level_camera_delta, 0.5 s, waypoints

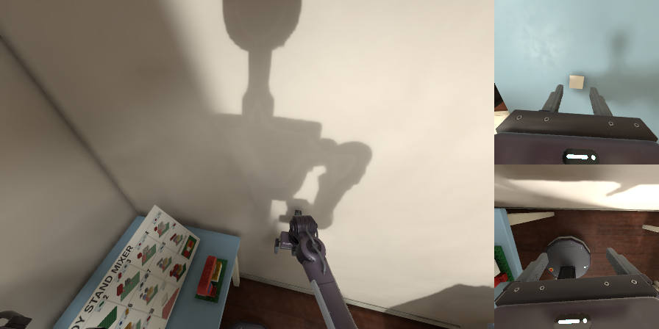R 179 725 270, 0 100 0, 99 0 -10, 110. L -361 819 -208, 0 100 1, -93 0 37, 49. Base. Camera 873, 0 68 74, 100 0 0

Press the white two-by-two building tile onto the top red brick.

R500500501500500500500 L500511499500501500500 B500500500
